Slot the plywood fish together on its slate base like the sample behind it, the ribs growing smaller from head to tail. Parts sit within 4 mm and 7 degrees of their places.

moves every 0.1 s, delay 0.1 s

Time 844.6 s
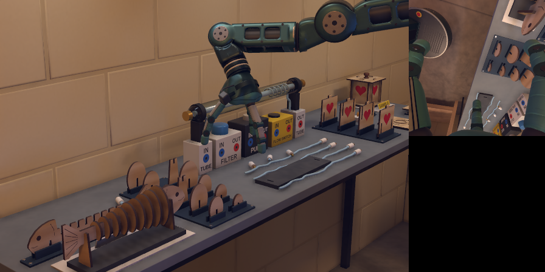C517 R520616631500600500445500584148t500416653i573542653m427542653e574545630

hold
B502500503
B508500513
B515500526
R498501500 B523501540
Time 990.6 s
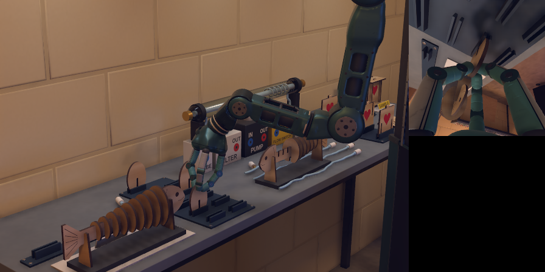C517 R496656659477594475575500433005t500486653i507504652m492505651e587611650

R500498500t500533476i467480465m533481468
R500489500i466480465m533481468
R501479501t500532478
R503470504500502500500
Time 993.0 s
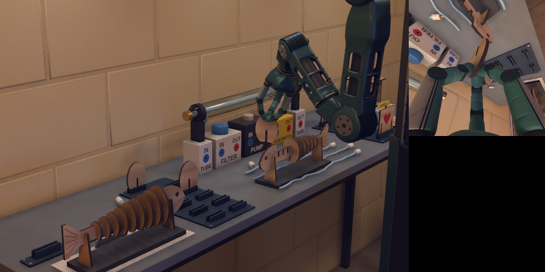C517 R546623713467594513463499407000t500487652i505503650m495503649e593611651

R526491529501519500500
R527496529500518500500
R526503529500516500500
R519515521500511499500
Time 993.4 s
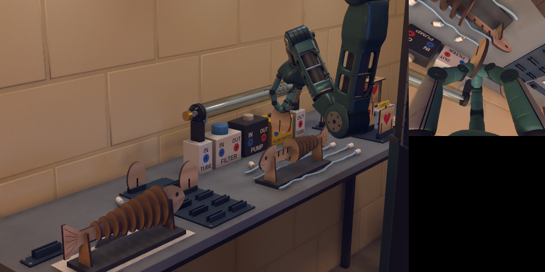C517 R557620725471593521440499420000t500487652i505503650m495503649e590611657

R510525511501505499500
R503527503501502499500
R501522500
R500512499500500500500
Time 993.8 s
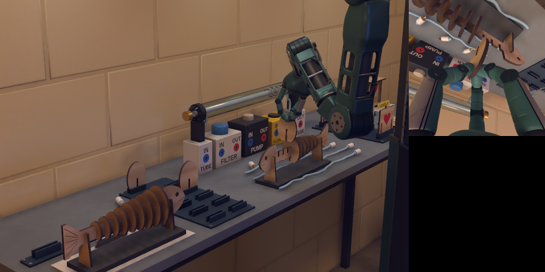C517 R561630730474594523434500425000t500487652i505503650m495503649e592611655

R500505500
hold
hold
hold
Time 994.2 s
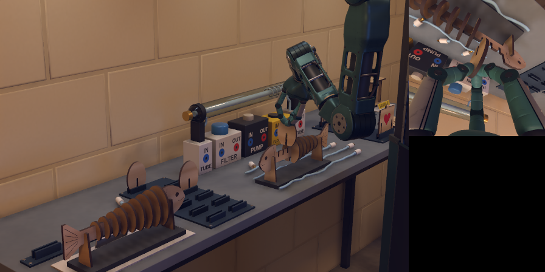C517 R561632730473594523434500425000t500487652i505503650m495503649e593611653

R500500499
R500502499
R500503500
R500504500
R500504500499500499500
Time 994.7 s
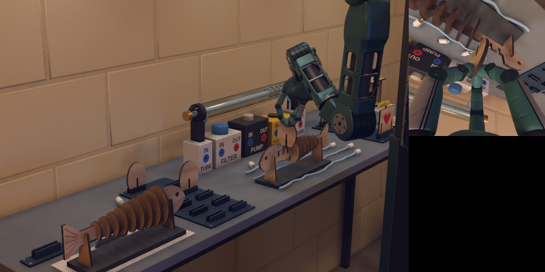C517 R561633730473594523434500425000t500487652i505503650m495503649e593611652

R500505500
R500505500
R500506500
R500505500
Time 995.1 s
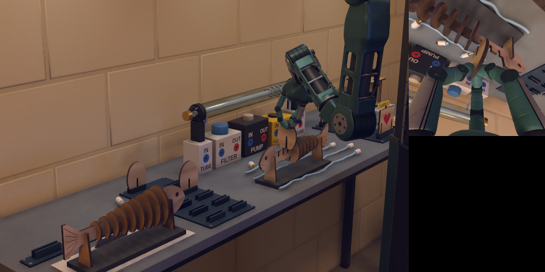C517 R561635730474594522434500425000t500487652i505503650m495503649e593611652

R500506500
R500507499
R500508499500500500500
R500508500
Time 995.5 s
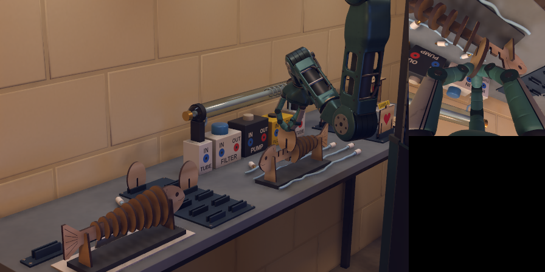C517 R561636730474594523434500425000t500487652i505503650m495503649e593611652

R501508500
R501508500
R500508499
R500508500
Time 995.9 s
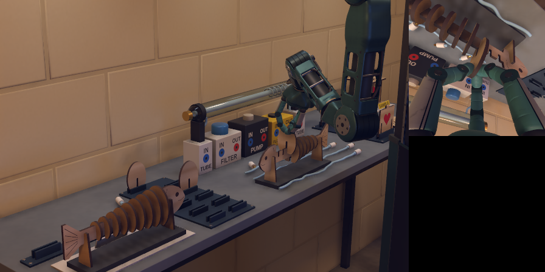C517 R561639730474594523434500425000t500487652i505503650m495503649e594611650

R500508500
R500508500
R500508499
R500508499
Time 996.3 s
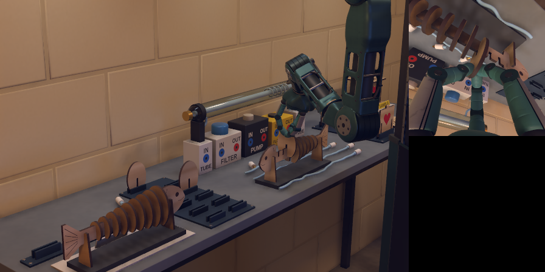C517 R561641730474594523434500425000t500487652i505503650m495503649e594611650

R500508499
R500508500
R500508500
R501508500
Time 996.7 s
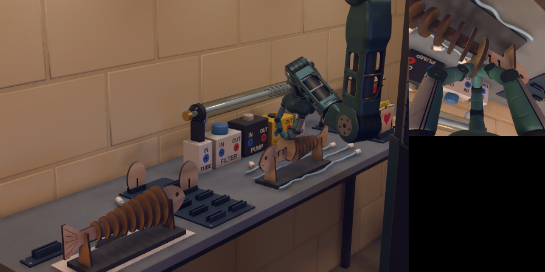C517 R561643730474594523434500425000t500487652i505503650m495503649e595611649

R501508499
hold
hold
hold
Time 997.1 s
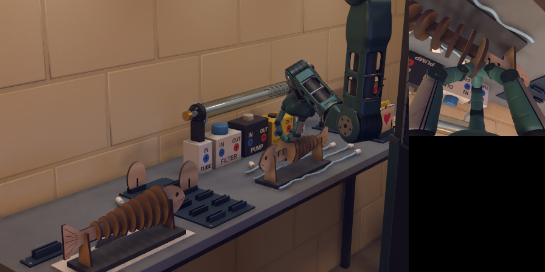C517 R562645730474594523434500425000t500487652i505503650m495503649e595611648

R500501500t500517490i481489485m518489486
R500500500t500501500i499500500m501500500
Rt500499500i501500500m499500500
R500500500t500499500i501501500m499501500
R500499500t500499499i501501499m499501499
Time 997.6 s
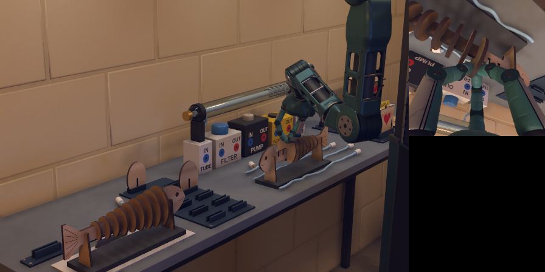C517 R562645730474594523434500425004t500485653i507504651m493504650e595611648

R500496500t500499499i501501499m499501499
R500491500t500499499
R500486500
R500486500
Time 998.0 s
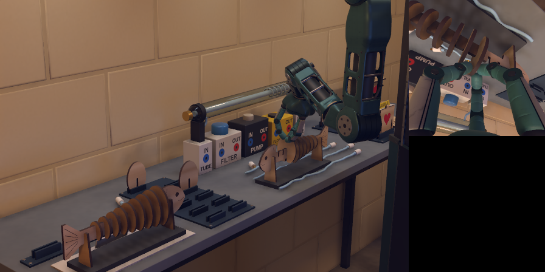C517 R562643730474594523434500425008t500483652i508505650m492505649e595611649

R499490499i503502500m498501501
R496495496t500501500i505503501m496502502
R494500492t500501501i505503502m495503503
R495505493i504502502
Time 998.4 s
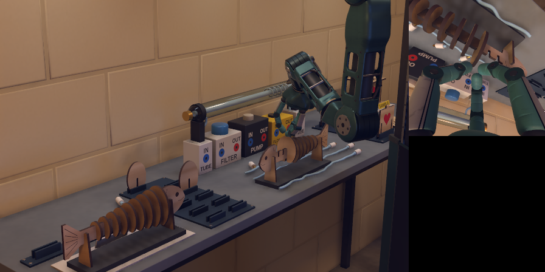C517 R561639729474594523434500425011t500483651i510506650m490506650e594611650

R498509496t500500501m497502501
R500511498m498501501
R501512499t500498501
R500511499
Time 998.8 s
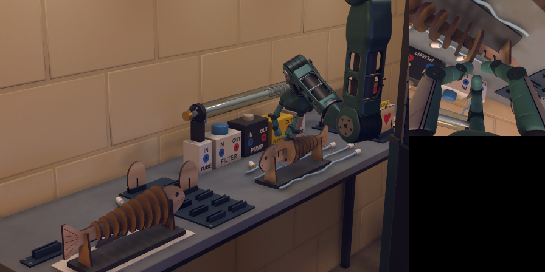C517 R560642727474594523434501425015t500485652i514508652m486508652e596611648

R499509500t500497501
Rt500496502
Rt500495503
Rt500494503
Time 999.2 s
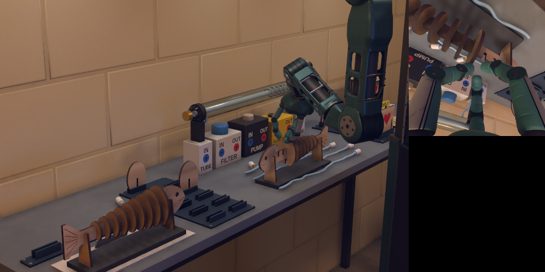C517 R560643727474593524434501425015t500486650i514508652m485508653e596611647

hold
R499506498t500491504i503502500m498501500
R499497498t500490504
R495489497498499500500t500489504
R480486491499495500500
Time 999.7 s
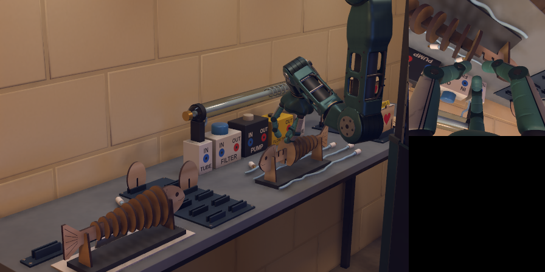C517 R560642727474594523434501425023t500479654i516509652m484509653e596611648

R464490482500491500500t500502499
R458496478500486500500t500505498
R458500478499482501500t500505498
R460501479499481501500
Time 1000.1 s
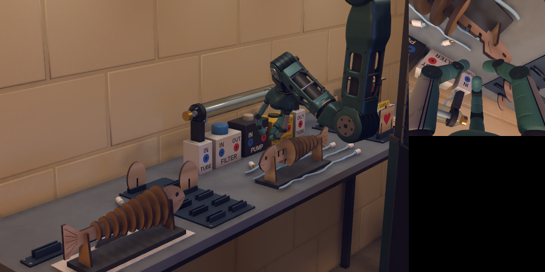C517 R543638719471594518450500414023t500479653i517510652m484509653e593611650

R461501480500481500500
R461501481500481500500
R461501481499480501500
R461501481499480501500
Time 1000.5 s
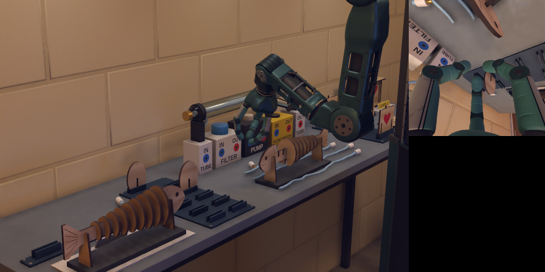C517 R529639711468594510471500404023t500480653i517510652m484509653e591611652

R462501480500481501500
R461501480500481501500
R461501481500481500500
R461501482500481500500
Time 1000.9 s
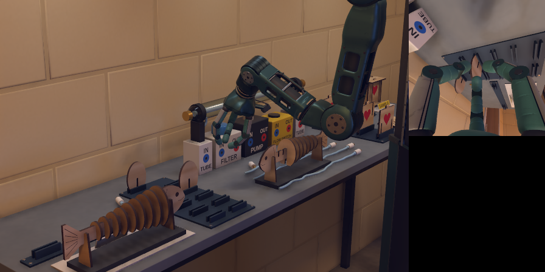C517 R512639703466594500499500400023t500480653i517510652m484509653e586610654

R461501482500481500500
R460501484500481501500
R458501487500481501500
R457501491499481500500
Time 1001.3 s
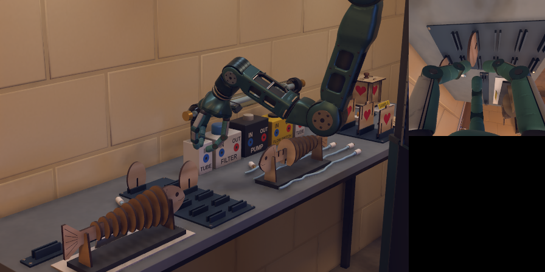C517 R496640696467594491527500404023t500480653i517510652m484509653e577609657

R457501495500481500500
R457501499500481501500
R456501502500481501500
R456500506500481501500
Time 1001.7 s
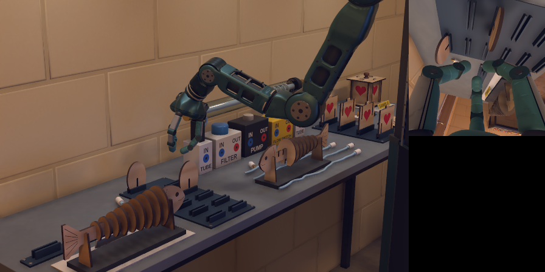C517 R478640694471594482552500415023t500480653i517510652m484509653e564604662

R456500509500482501500
R454501511500484500500
R453503511500487500500
R465509508500493501500
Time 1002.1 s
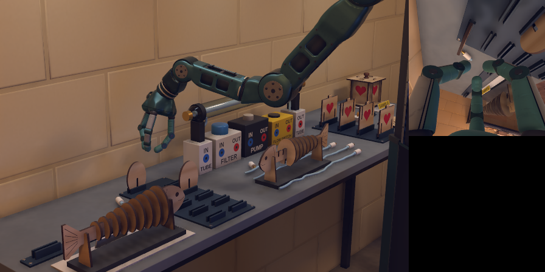C517 R456641697478594475573499432023t500480653i517510652m484509653e542588673

R482516504500497501500
R495513501
R500504501
hold
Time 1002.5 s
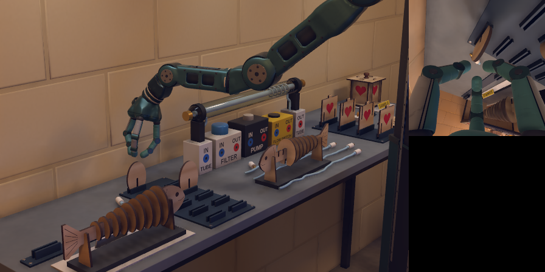C517 R451645698478594474575500434023t500480653i517510652m484509653e537583675

hold
R500507500
R500513500500501500500
R500515500
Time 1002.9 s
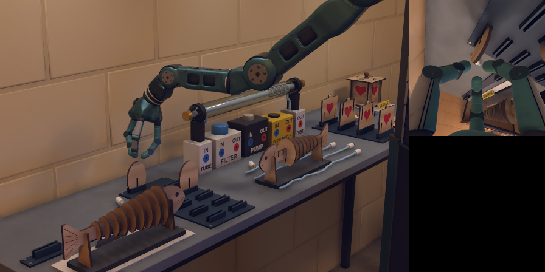C517 R452648699477594474575500434023t500480653i517510652m484509653e537583675

R500514500t500503500i498499500m503498500
R500514500t500505500i496498500m505497500
R500513500t500505500
Rt500505500i496498500m505497500
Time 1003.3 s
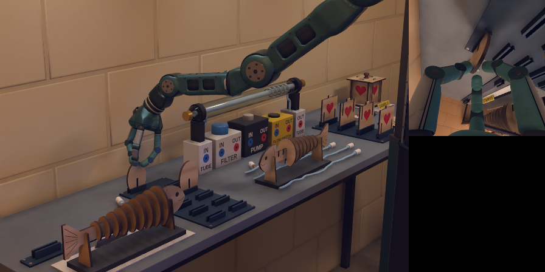C517 R452653699477594474575500433016t500484653i515509652m487508653e536582675

R500502500t500505500i496498500m505497500
R500500500t500503500i496498500m505497500
Rt500500499i495497500m501500499
Ri495497500
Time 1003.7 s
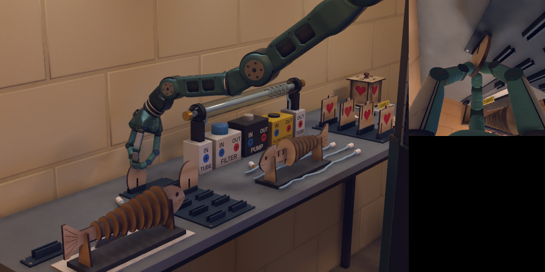C517 R451654699477594474575500433009t500486653i511507653m490506654e535581676

Ri495497500
Ri498499499m502499499
Rt500514493i484491489m517490490
Rt500526484i471483474m530482475
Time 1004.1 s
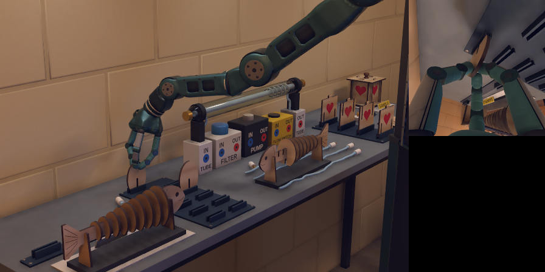C517 R452654699477594474575500433005t500486652i507504652m492504652e535581676

Rt500534476i464479462m536479464
R500498500i466480465m534480467
R500490500t500532477i465480464m534480465
R500480500t500532478
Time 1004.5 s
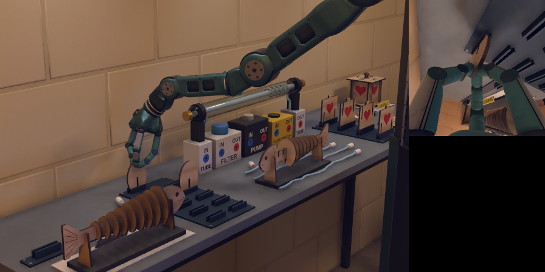C517 R452654699477594474575500433000t500487652i505503651m495503650e535581676

R500472500
R501467500
R503465499500501500500m534480466
R508465498500503500500
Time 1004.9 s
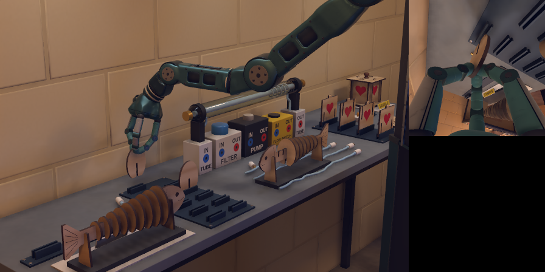C517 R452642699477594474574500433000t500487651i505503651m495503650e538584675

R521469495500506500500
R534476492500510499500
R542484490500515499500
R544490489499518500500
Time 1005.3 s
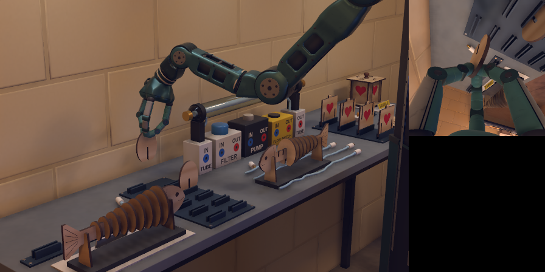C517 R462630697474594478566501425000t500487651i505503651m495503650e545591671

R546494491499519500500
R545495494500519500500
R545495499500519499500
R545494502499519499500
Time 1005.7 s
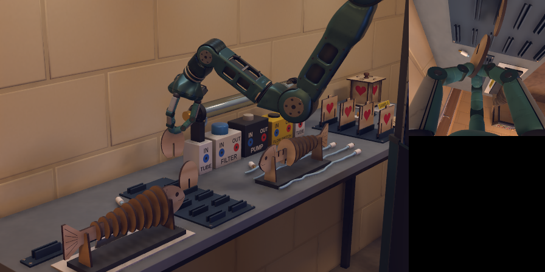C517 R480627693468594486544501410000t500487651i505503651m495503650e559602664

R544494507499519499500
R544494510500519500500
R543494514500519500500
R542494517500519499500
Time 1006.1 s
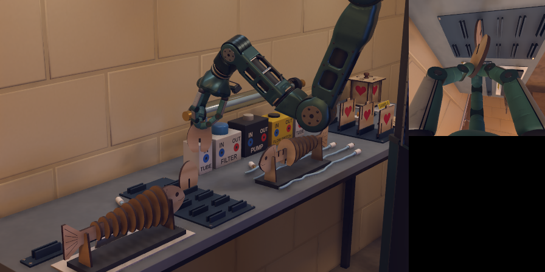C517 R499624697465593494517500402000t500487651i505503651m495503650e570607660

R540494519500519499500
R540494520500519499500
R540494520500519499500
R540493520500518500500
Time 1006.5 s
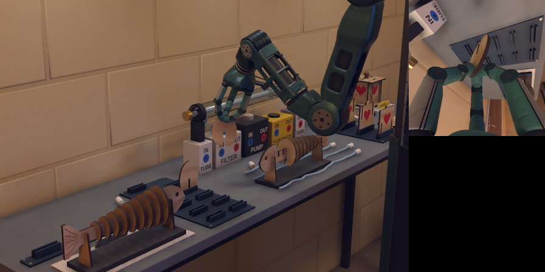C517 R518621706465594505487500401000t500487651i505503651m495503650e579609658

R540494520500518500500
R540494520500519499500
R540494519500519499500
R539493520501519500500
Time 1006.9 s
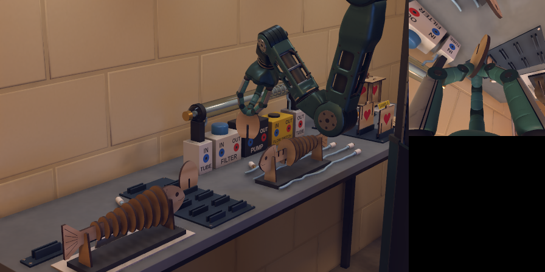C517 R533619713467593513464500407000t500487651i505503651m495503650e582610658

R540493521501519500500
R541495520500518499500
R539503518500515499500
R533513516500511499500
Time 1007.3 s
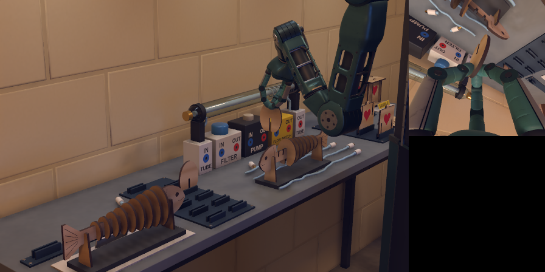C517 R550616721471593521441500419000t500487651i505503651m495503650e585610660

R521522511500507500500
R509526505
R502526501
R500522500
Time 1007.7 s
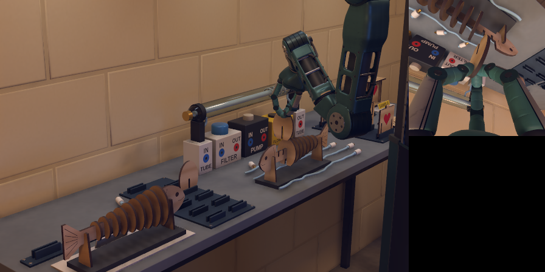C517 R557627725473593523434500425000t500487651i505503651m495503650e592611654

R500513500
hold
hold
hold
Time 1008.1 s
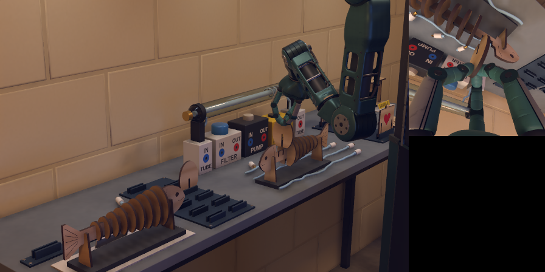C517 R557630725473593524434500425000t500487651i505503651m495503650e593611652

R500500499
R500502500
R500503500
R501503500500500501500
R501504500
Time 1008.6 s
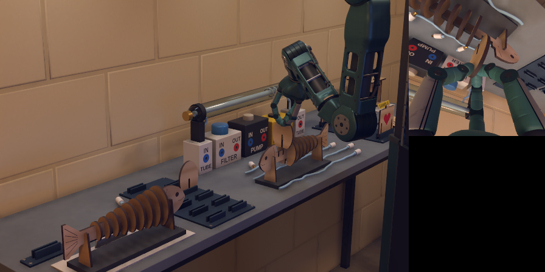C517 R557631725473593524434500425000t500487651i505503651m495503650e593611651

R500505500
R499505500
R500505500
R500506500
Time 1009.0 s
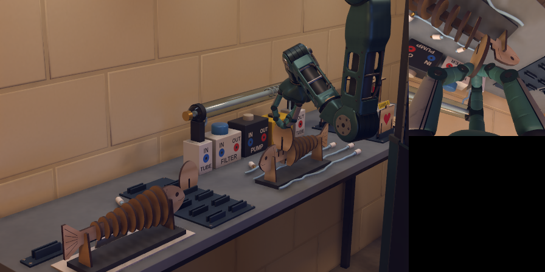C517 R558633725472593524434499425000t500487651i505503651m495503650e594611650

R500506500
R500506500
R500507500
R500507500
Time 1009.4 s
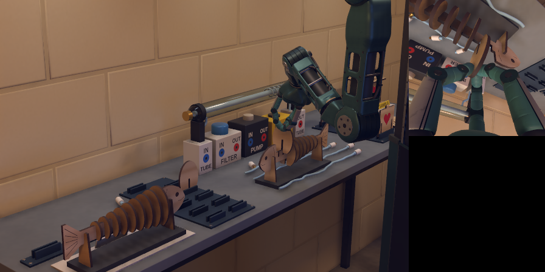C517 R558635725472593524434499425000t500487651i505503651m495503650e595611649

R500507500
R500507500
R500508500
R500507500
